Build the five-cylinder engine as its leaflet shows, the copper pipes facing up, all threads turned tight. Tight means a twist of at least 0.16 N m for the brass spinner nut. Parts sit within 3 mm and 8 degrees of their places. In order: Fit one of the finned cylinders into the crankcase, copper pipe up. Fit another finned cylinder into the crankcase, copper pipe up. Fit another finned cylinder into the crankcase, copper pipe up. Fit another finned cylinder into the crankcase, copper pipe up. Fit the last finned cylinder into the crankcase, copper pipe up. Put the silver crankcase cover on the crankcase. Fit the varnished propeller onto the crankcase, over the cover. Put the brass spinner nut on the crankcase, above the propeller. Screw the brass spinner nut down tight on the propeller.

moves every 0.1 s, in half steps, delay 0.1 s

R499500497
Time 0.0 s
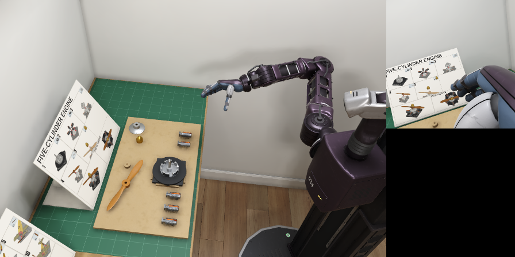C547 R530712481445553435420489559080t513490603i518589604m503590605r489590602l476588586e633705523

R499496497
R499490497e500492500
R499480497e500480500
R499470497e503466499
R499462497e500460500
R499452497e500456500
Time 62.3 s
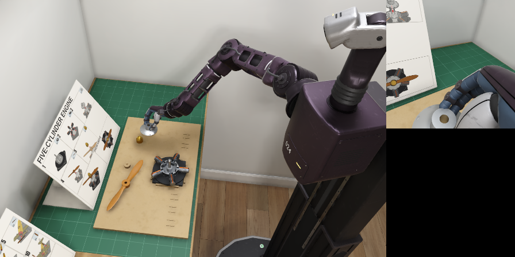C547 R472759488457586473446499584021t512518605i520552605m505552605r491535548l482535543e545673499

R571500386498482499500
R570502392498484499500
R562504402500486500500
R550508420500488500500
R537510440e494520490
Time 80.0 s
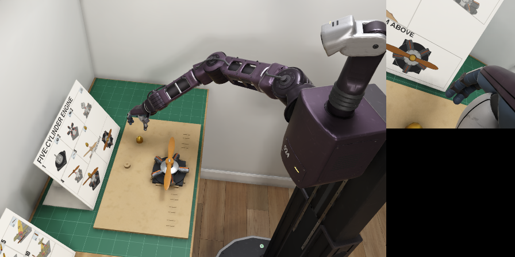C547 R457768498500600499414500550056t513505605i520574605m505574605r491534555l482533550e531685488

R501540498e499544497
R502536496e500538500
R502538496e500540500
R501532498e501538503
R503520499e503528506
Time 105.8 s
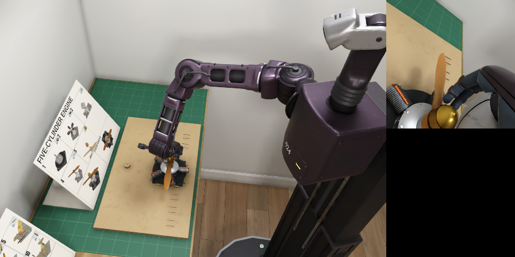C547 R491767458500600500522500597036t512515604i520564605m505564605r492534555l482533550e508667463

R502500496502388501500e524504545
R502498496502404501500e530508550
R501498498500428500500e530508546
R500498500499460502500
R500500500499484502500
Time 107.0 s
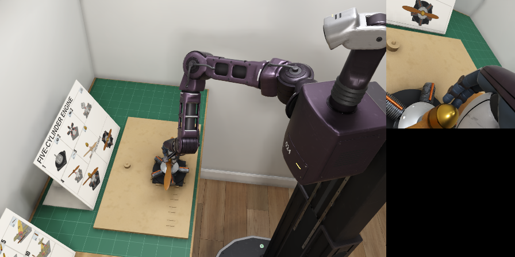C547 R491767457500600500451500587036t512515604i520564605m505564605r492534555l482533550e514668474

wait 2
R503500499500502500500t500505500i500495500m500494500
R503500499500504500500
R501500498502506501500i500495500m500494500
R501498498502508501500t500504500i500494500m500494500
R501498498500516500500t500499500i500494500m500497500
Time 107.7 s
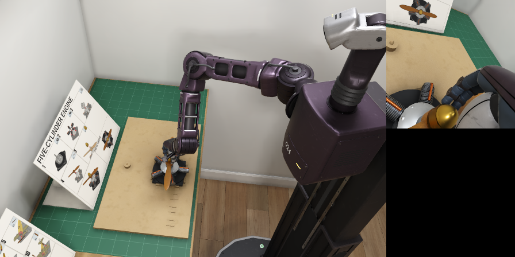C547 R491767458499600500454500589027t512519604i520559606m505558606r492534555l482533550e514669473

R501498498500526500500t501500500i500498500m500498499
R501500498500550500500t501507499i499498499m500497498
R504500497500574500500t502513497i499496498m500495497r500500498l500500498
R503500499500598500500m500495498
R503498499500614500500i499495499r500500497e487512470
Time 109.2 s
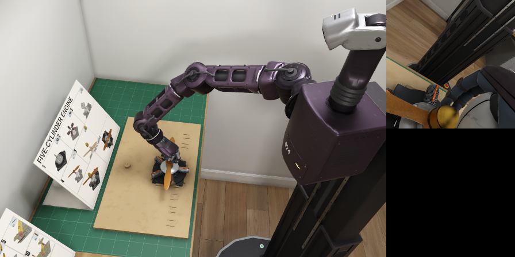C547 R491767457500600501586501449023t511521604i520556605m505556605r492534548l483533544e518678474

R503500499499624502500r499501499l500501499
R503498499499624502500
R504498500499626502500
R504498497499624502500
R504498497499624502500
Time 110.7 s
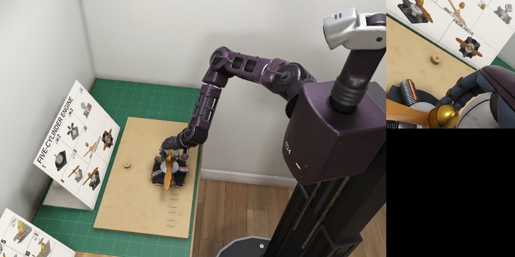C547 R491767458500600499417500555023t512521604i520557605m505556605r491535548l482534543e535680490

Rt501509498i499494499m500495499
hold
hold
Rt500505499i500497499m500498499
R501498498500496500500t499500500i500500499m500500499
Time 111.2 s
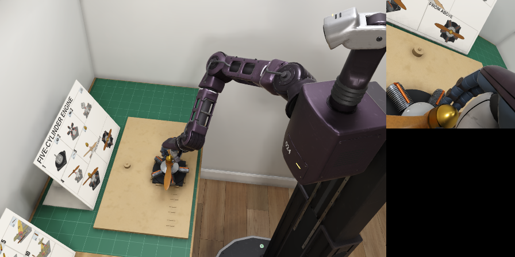C547 R491767458500600500424500565023t513521604i520557605m505556605r491536547l482535543e534680488

R501498498500488500500t500498500i500502500m500502500
R501498498500476500500t500496500i500504500m500504500
R501498498500454500500t500495500i500505500m500505500
R501500498500428500500t500497500i500503500
R501500498500406500500i500502500m500503500r500500501l500500502
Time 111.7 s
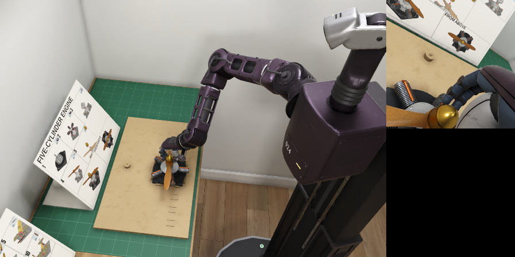C547 R491767457500600500408500539033t512516604i520562605m505562605r491536547l482535543e536677492

R501498498500392500500m500502500r500498505l500499503e520460529
R501498498500382500500r500499504l501498505
R501500498500382500500r500497504
R503500499500382500500r500498503l500500502
R503498499500384500500r500499503l500500501
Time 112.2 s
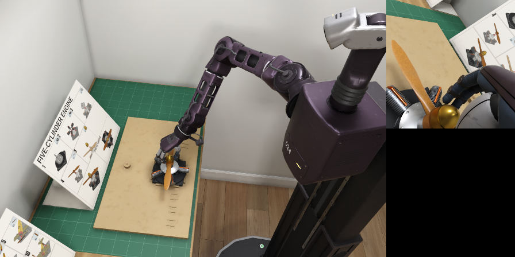C547 R491767457500600500417500445035t512515604i520563605m505563605r492533552l482533548e539670497

R501498498500382500500l500500501
R499498497501382498500
R502498496501382498500r500501501l500500501
R502498496501384498500l500500501
R502498496501384498500r500501501
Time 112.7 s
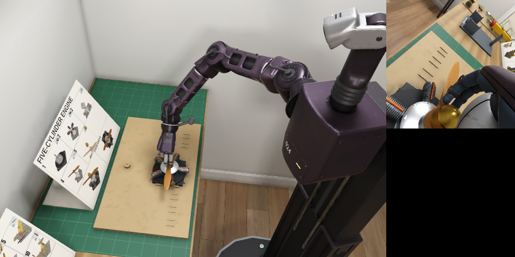C547 R491767458500600500505500400035t512515604i520563605m505563605r492534555l482533549e530674489

R500498496501384498500r500500501
R502498496501384498500
R502498496500384500500
R500498496502384501500e450504432
R500498496503382499500
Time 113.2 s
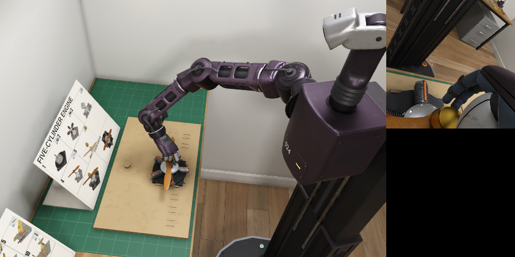C547 R491767458500600500587500451035t512515604i520563605m505563605r492534556l482533550e517678472

R500498496503382499500
R502500496501382498500e472482460
R502500496500382500500
R502498496502384501500
R502498496502384501500
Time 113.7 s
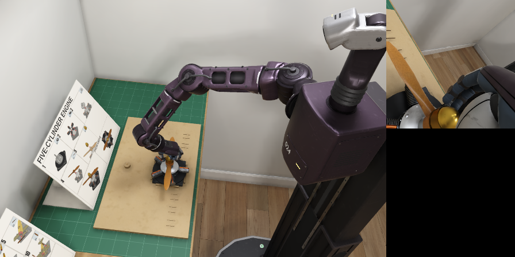C547 R491767458500600500587500550035t512515604i520563605m505563605r492534556l482533550e510673463

R503500499501384498500
R503500499501384498500
R501498498502384501500
R502498496500382500500e510486528
R502498496500388500500e522498544
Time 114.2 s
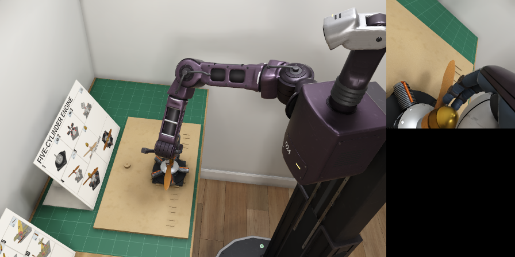C547 R491767458501600500501500600035t512515604i520563605m505563605r492534556l482533550e509668465

R503500499500406500500e530506550
R501500498501428503500e530506546
R499498497501460503500
hold
R500498500500498500500
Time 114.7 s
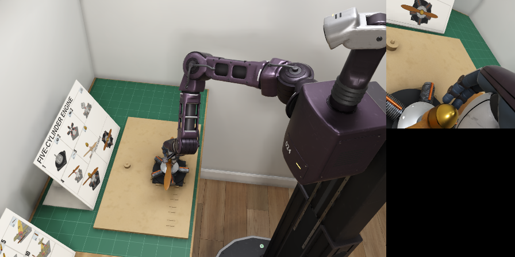C547 R491767457500600501450500587035t512515604i520563605m505563605r492534556l482533550e514669473

R500500500
hold
Rt500505500i500496500m500495500
R501498498500502500500
R501498498500504500500i500496500m500495500
R501498498499508502500t500499500i500496500m501495500
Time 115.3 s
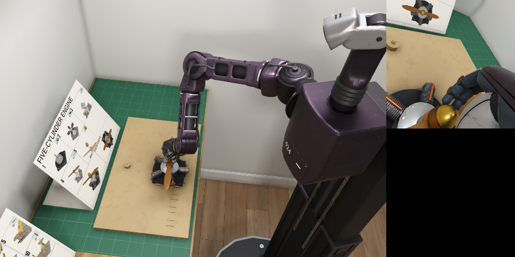C547 R491767458500600500451500587028t512519604i520560605m505559605r492534556l482533550e514669473

R501500498500512500500i500496500m501495500
R503500499500520500500i500496500m501500500
R501498498500538500500t501502500i499500500m500499499
R502498496500562500500t501509498i499498499m499496498r500500499
R502500496500586500500t501512498i499496499m499494498r500500497l501500498
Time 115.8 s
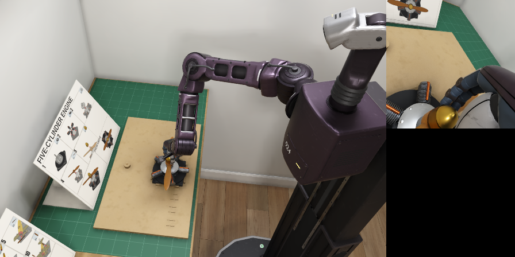C547 R491767458500600500471500596026t512518604i520557605m506557605r492534556l482533550e513670471

R503500499500608500500t501509499m500496499e487514470
R503500499500620500500t502509499m500495499e484506466
R501498498500622500500t502511498i499495499r500500498l501500498e487508470
R503500499500624500500t503513497m500495498r500500498e492510477
R503500499500626500500t503514496i499494498m500493497r500500498l500500498
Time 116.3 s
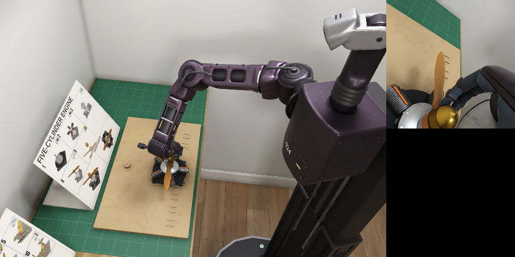C547 R491767458500600500563500578023t511520604i520556605m505556605r492533552l483533547e510673464

R503500499500624500500r500500498l500500498
R503500499499624502500t503513497i499493498r500500498
R502500501499624502500m499494498r500500498l500500498
R502500501497626501500
R502500501497624501500e533502552
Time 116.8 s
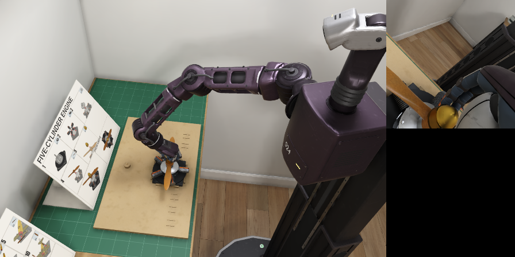C547 R491767457500600500598500479023t512520604i520556605m505556605r492533549l482533544e515678469

R504500502500624500500r500501499l500501499
R504500500500624500500
R504500500499624502500
R504500500499626502500
R504500500499624502500r499501499l500501499
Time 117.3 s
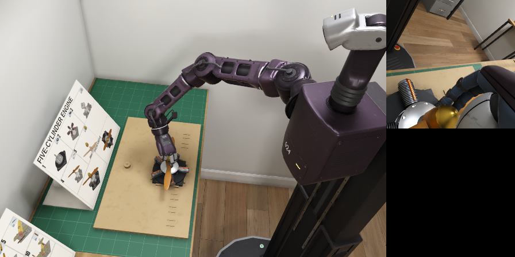C547 R491767457500600500527500404023t512520604i520556605m505556605r492534548l482534543e528674487

R504500500499624502500
R503500499499624502500
R503500499499624502500
R503500499499626502500r500501500
R504500497500626500500
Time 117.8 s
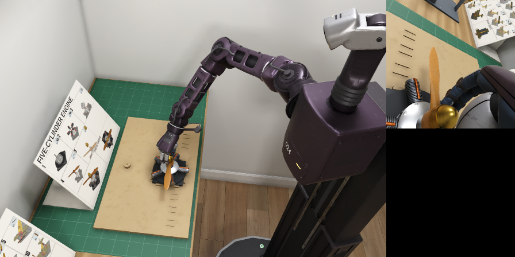C547 R490767457499600500427500432023t512520604i520556605m505555605r491535547l482535542e539670497

R504500497500626500500
R504500497500624500500
R504500497499624502500
R504500497500612500500
R504500497500592500500e472534464
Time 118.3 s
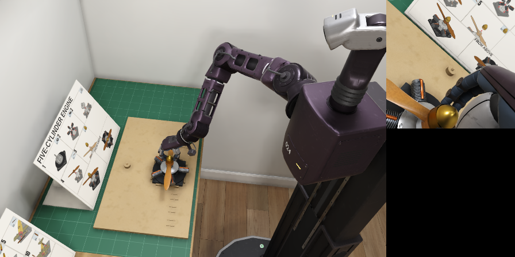C547 R491767458500600500406500534023t512521604i520557605m505556605r491536547l482535542e538679492

R504500497502560501500
R502498496502528501500
hold
hold
Rt501509498i499494499m500495499
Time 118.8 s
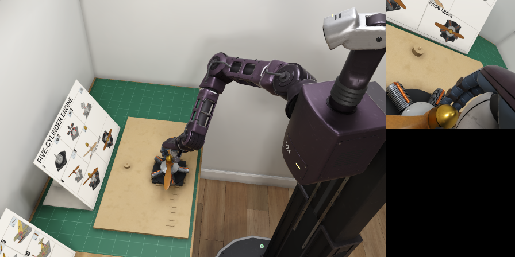C547 R491767458500600500424500566023t513521604i520557605m505556605r491536547l482535542e535681489

R501500498500496500500t500503500i500498500m500498500
R501500498500488500500t500499500i500501500m500501500
R501500498500478500500t500497500i500503500m500503500
R502500496500454500500t500495500i500505500m500505500
R501500498500428500500t500495500i500505500m500507500r500500501l501498502
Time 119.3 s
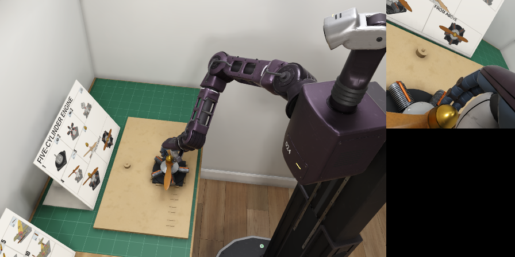C547 R491767458500600500418500557027t513518604i520559605m505558605r491536547l482535542e536680491

R501498498502402501500t500497500r500498505l500498504
R501498498502386501500r500499504l500499503e520454531
R501498498500376500500l500499505
R501498498500374500500r500500502
R501498498500374500500
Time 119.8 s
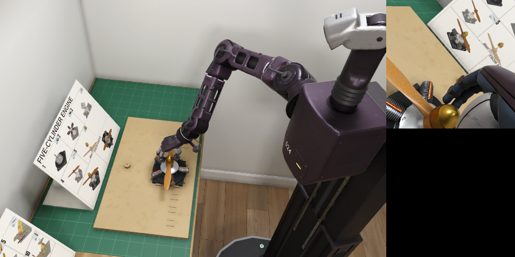C547 R491768457500600500405500469036t512515604i520564605m505564605r491535551l482533547e540671497

R500498500501374498500r500500502
R498498499501374498500r500500502l501500501
R498498499501376498500
R501498498501376498500
R501498498500376500500r500500501
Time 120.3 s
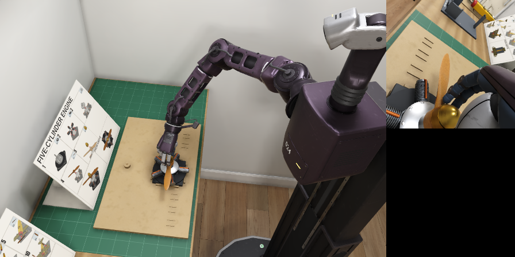C547 R491768458500600500484500401037t512515604i520564605m505564605r492534554l482532550e530673490

R501498498500376500500
R499498497502376501500
R500498496503376499500
R500498496503376499500
R500498496503376499500e453498431
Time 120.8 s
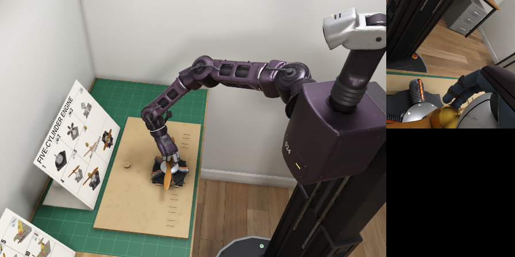C547 R491768458500600500580500440037t512515604i520564605m505564605r492534555l482532550e517678472

R499498497502376501500
R499498497502376501500
R501498498502374501500
R501498498503374499500e477470476
R501498498503376499500
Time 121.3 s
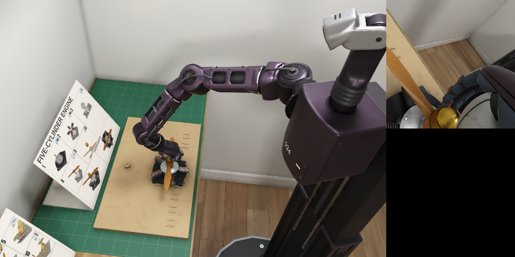C547 R491767458500600500590500544037t512515604i520564605m505564605r492534555l482532550e510673463

R500500496500376500500e491474500
R500500496500382500500
R501498498500400500500
R503498499500424500500
R501498498500456500500e505496512
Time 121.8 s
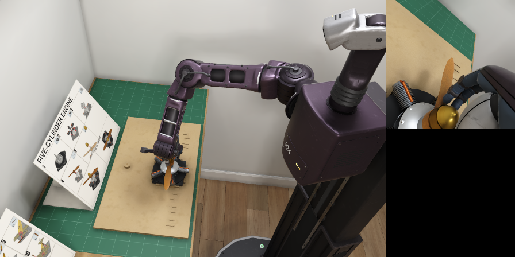C547 R491767458500600500512500599037t512515604i520564605m505564605r492534555l482532550e508667464

hold
hold
hold
Rt500505500i500495500m500495500
R503500499501504503500
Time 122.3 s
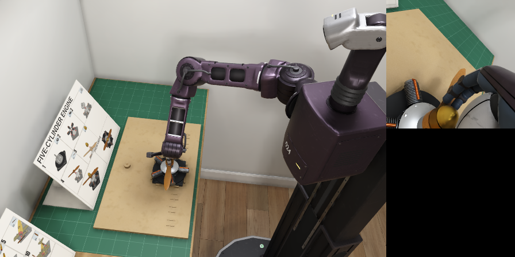C547 R491767458500600500500500600035t513515604i520563605m505563605r492534555l482532550e509668465

R503500499501506503500i500495500m500495500
R503498499500510500500t500504500i500494500m500495500
R501498498500516500500t500499500i500495500m500495500
R501500498500526500500i500494500m500495500
R501500498500550500500i500500499m500495500
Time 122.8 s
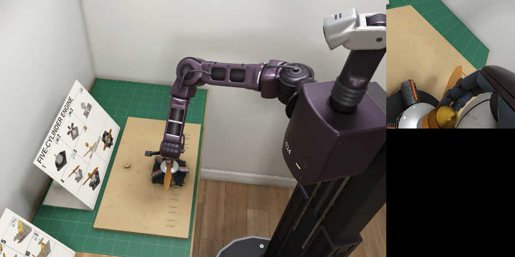C547 R491767458500600500512500599026t512517605i520556606m505556606r492534555l482532550e509668465

R503498499500574500500t501507499i499496499m500498499
R502498496500596500500t501513498i499494498m500496498r500500498l500501499
R502500496499612502500l500500498
R504500497497620501500t502512498m500494498r500500498l501500498
R504500497497620501500t503513497i499494498m500493497r500500498l501500498e508518502
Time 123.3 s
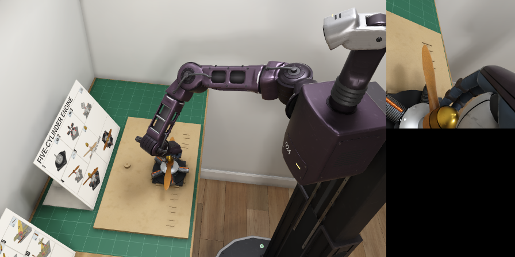C547 R491768458499600500582500557023t511519604i520555605m505556606r492534553l482533548e510674464

R503500499498622499500t503514497i499493498m500492497r500500498l501500498
R501500498500622500500t503515496r500500498l500500498
R503500499499622502500r500500498l500500498
R503500499499620502500i498493498r500500498l500500498
R503500499497620501500m500492497r500500498
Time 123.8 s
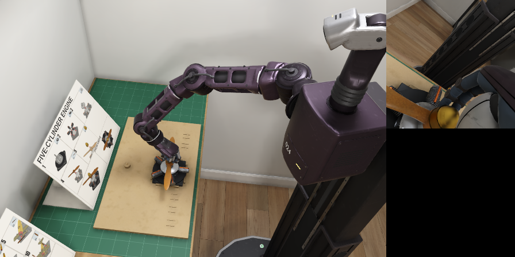C547 R491768457499600500589501455022t511520604i521555605m505556605r492534550l482533545e516678471

R503500499497620501500
R503500499499622502500t504514497r500501498l500501499
R503500499500620500500
R503498499500600500500
R503498499499576502500
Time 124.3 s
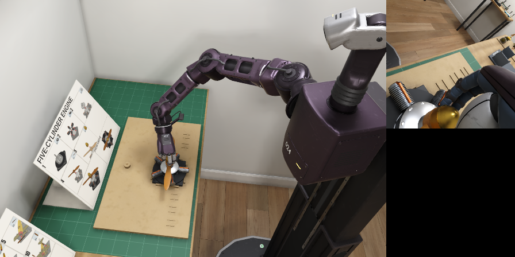C547 R491768457500600500510500400023t512520604i520555605m505556605r492535548l482534544e528674487

R503500499499544502500
hold
hold
hold
R504500500500510500500t504521493i498488496m499488494r499501499l500501499
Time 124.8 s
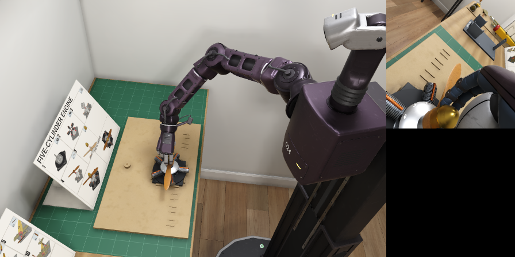C547 R491768457500600500490500401023t512520604i520555605m505556605r492535548l482534544e532673490

R504500500500520500500t505527490i498485495m499485493
R504498500502530501500t505528490
R503498499502534501500i497485495l500501500
R503498499502536501500
R503500499501536503500
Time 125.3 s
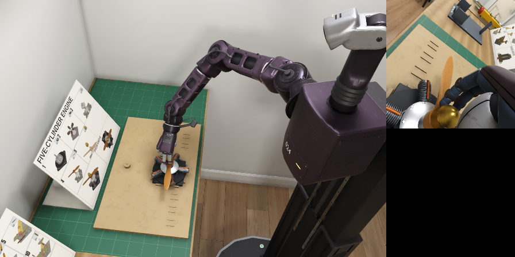C547 R491768457500600500465500406021t510522604i521555605m504556605r491536547l482535543e535672493

R503500499501538503500
R503498499500538500500
R500498500500538500500t510527490m500484493
R500498500502536501500
R502498501501528503500
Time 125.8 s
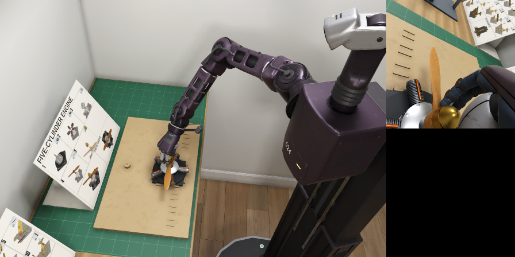C547 R491768457500600500437500423021t507522604i521554605m505556605r491536547l481535543e538670496

R502498501501520503500t513527490i497485495
R502498501502514501500
R502500501502514501500
R502500501502514501500
R502498501502514501500t514527489
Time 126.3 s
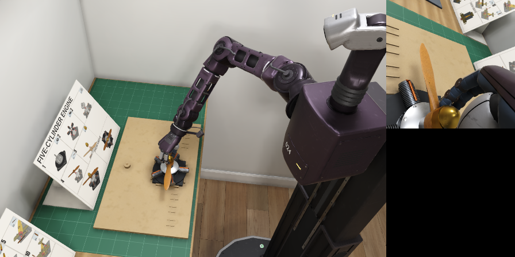C547 R491768457500600500426500432021t508522604i521554605m505556605r491536547l481535543e539670496

R501498503502512501500
R501498503502512501500
R501500498500500500500
Rt515527489m499483492
hold
